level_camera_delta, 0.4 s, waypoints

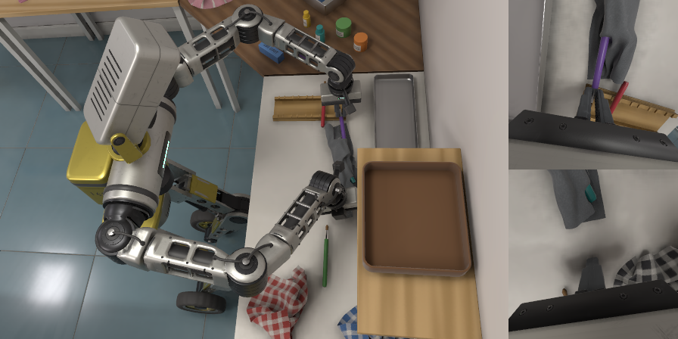R 52 1208 474, 28 96 2, 96 -28 -1, 0. L 59 1174 787, 0 100 0, -100 0 1, 9. Base. Camera 1222, -15 88 46, 98 17 0

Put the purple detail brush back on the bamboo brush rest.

R501501500500500500502 L501499507500501500498
